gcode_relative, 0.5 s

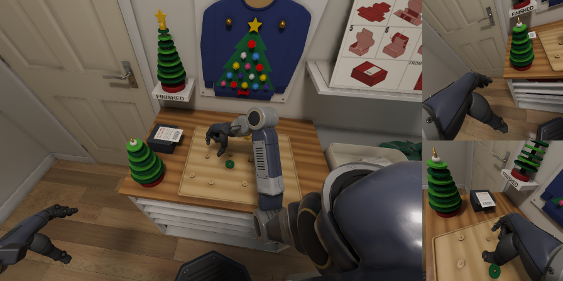R 467 -186 141, -8 31 -95, 97 23 0, 34, tips 15 13 124, 15 81 126, 6 44 74, -10 40 66, -22 40 59. L 332 271 167, 0 -26 -97, -100 0 0, 96, tips 15 12 123, 21 -106 124, 4 -106 125, -13 -107 122, -28 -104 102. Base. Head -22 50. Camera 103 -28 656, 60 -24 -77, -37 -93 0

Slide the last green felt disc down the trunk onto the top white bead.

T1 G91 G1 X-21.1 Y-62.2 Z-77.9 A3.8 B0.7 C1.8 S34.3
T2 G91 G1 X0.0 Y-0.4 Z0.1
